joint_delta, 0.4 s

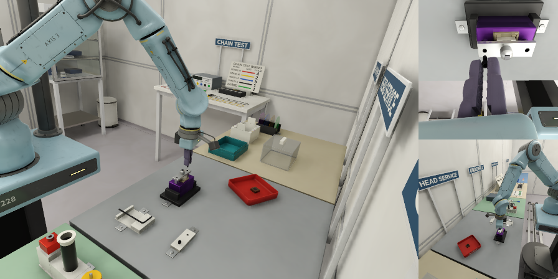R joints -32 44 16 105 -31 39 -141, 431 350 115, 1 0 -100, 21 -98 0, 7. Torso joints 576. Camera 824 -240 498, -44 81 -39, 85 51 10

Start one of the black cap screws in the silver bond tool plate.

R496512495502498484511493
